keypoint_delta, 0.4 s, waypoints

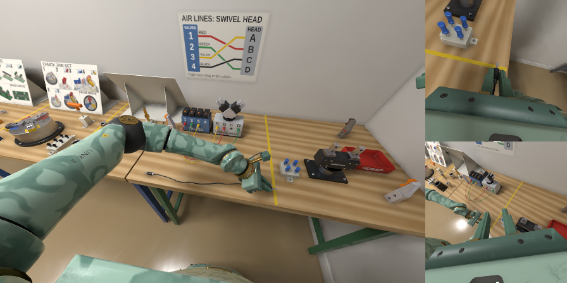R 381 98 252, -40 64 65, 85 0 53, 26. L 205 495 252, 73 67 -13, -17 0 -99, 13. Base. Camera 1434, 0 71 70, 100 0 0

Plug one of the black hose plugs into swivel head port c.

R500500500 L498450500508500550495500526 B500500500
